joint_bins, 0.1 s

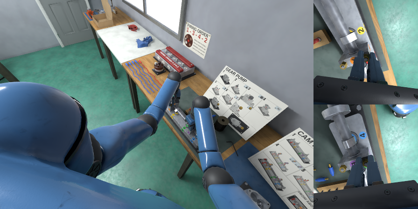R joints -31 34 69 0 -103 -25, 551 71 121, 0 0 -100, -83 56 0, 12. L joints 4 38 62 0 -100 26, 648 258 120, 0 0 -100, -50 87 0, 12. Torso joints 776. Base. Camera 95 39 846, 54 32 -78, 51 -86 0

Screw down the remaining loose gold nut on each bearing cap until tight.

128 128 128 128 128 169 1 128 128 128 128 128 87 1 128 128 128 128
